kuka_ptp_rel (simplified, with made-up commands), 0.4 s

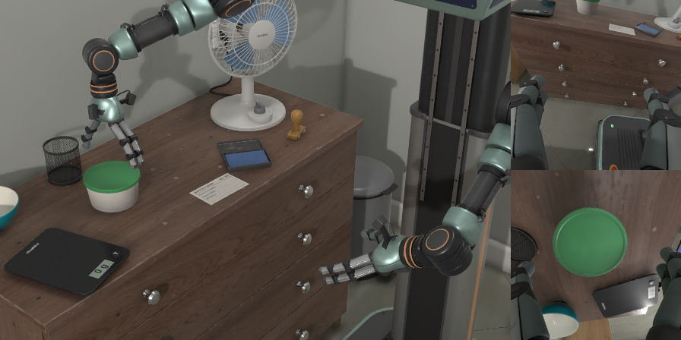R joints 12 44 51 51 -72 -119, 419 -592 123, 7 9 -99, 0 100 9, 126, tips 0 -88 137, 12 87 138, -12 87 138. L joints -3 -2 63 65 -76 -22, 338 10 76, 0 -89 -45, -99 -5 9, 126, tips 0 75 145, 12 -74 146, -12 -74 147. Torso joints 901. Camera 1503 748 1099, -66 -55 -52, -64 77 -1

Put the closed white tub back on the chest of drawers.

R: PTP_REL {A1 -1.95, A2 1.74, A3 4.09, A4 1.56, A5 -1.57, A6 2.30}
L: PTP_REL {A1 -0.03, A2 -0.01, A3 0.05, A4 -0.01, A5 -0.01, A6 0.01}
